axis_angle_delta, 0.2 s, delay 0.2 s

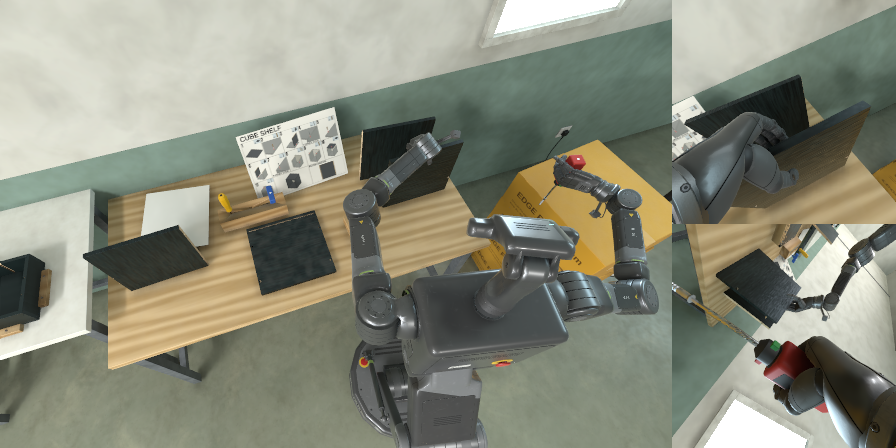R 513 -514 1089, 100 0 -1, 0 100 -3, 0, tips 16 33 121, 22 53 124, 5 41 117, -12 48 120, -28 93 108. L 649 -89 1026, 5 -34 -94, -99 -16 0, 41, tips 15 -19 124, 21 -74 125, 4 -75 126, -12 -76 122, -28 -78 109. Base. Camera -203 323 2033, 51 -4 -86, -11 -99 -2

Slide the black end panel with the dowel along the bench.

right position: 0.0 0.0 0.1; rotation: -0.16 0.99 0.01 0.3; thumb: 0.3 3.2 -1.3; index: -0.3 -2.0 -0.9; middle: 0.0 -0.2 -0.2; ring: 0.0 -0.4 -0.1; little: 0.0 -0.1 0.0
left position: 0.0 0.0 0.0; gripper: 3.6; thumb: 0.0 -0.3 0.0; index: 0.0 0.2 0.0; middle: 0.0 0.4 0.0; ring: 0.0 0.4 -0.1; little: 0.0 0.4 0.0
base: 0.0 0.0 0.0
